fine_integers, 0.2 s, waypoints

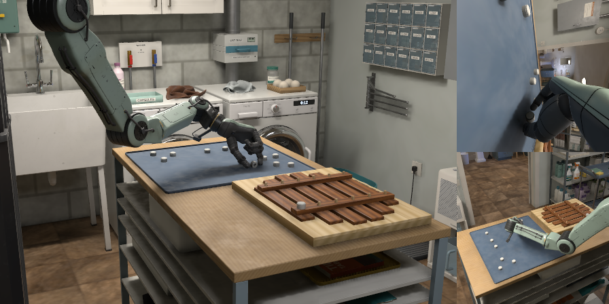R 674 247 22, 20 -69 -69, 97 23 5, 18, tips 19 30 149, 20 82 150, 8 53 89, -13 49 80. Base. Camera 27 -1492 568, 30 92 -27, 95 -31 0
67385,24718,2157,15198,18833,-5914,1797,1888,3037,14888,2033,8215,15008,802,5271,8923,-1340,4862,7956,0,0,0

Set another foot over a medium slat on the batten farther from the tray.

67392,24693,2102,15206,18892,-5925,1019,1883,3646,14886,2033,7715,15008,796,5283,8946,-1339,4874,7967,2,0,-1
